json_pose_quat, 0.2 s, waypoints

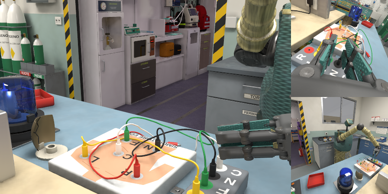R 784 -54 128, 27 -93 -25, -96 -27 0, 22. Base. Camera 1273 105 360, -78 -55 -29, -58 82 0
{"arm": {"position": [0.784, -0.054, 0.128], "rotation": [0.368, 0.631, -0.477, 0.489], "gripper": 0.022}, "base": [0.000, 0.000, 0.000]}

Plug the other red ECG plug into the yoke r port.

{"arm": {"position": [0.759, -0.056, 0.149], "rotation": [0.326, 0.672, -0.502, 0.436]}}
